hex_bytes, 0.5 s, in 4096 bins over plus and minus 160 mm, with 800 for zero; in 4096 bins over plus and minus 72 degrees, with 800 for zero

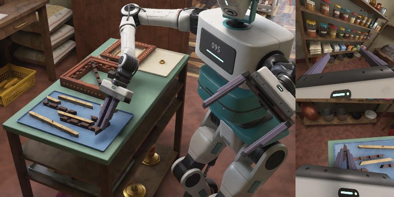R -166 900 1126, -39 78 -49, -78 0 63, 13. L 186 528 659, -82 29 -49, -57 -44 69, 128. Base. Camera 967, 1 57 82, 100 -1 0

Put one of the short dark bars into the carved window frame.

72CA184C76B08049A3FFF800800800800800800000800800800
